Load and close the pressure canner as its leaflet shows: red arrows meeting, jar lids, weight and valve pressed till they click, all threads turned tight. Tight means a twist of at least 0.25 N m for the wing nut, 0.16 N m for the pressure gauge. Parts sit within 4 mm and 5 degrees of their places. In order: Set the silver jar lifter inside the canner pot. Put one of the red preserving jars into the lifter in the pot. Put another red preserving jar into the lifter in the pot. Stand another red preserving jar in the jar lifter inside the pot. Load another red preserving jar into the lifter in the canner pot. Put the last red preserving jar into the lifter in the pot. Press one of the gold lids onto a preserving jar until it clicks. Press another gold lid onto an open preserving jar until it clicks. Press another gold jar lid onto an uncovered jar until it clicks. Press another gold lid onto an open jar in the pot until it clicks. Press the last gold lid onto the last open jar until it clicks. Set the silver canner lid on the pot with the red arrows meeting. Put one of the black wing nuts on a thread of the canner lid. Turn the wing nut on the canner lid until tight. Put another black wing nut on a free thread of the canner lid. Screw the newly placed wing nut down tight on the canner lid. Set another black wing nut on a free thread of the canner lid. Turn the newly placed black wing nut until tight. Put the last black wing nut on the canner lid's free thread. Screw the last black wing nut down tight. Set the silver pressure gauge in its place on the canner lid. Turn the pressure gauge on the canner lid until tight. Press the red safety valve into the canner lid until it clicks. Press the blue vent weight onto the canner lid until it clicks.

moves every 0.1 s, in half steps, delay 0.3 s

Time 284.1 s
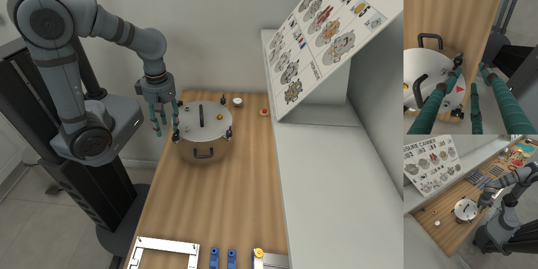C546 R465637393499600499435499424055e426534361

R502472498
R509484485
R518498473
R520504471
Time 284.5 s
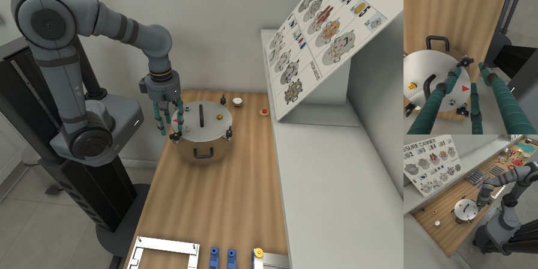C546 R468634392500600500436500423056e426534361

R516504477
R509502489
hold
R500500500
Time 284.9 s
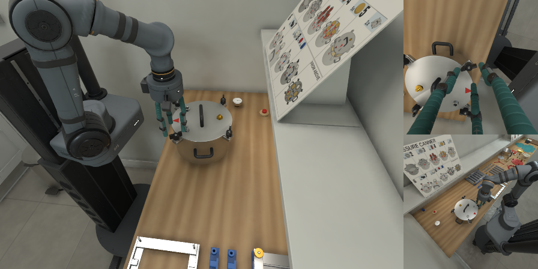C546 R471632387500600500436500423056e426534359

hold
hold
R500522500500494500460
R502540498500488500500
R502528498
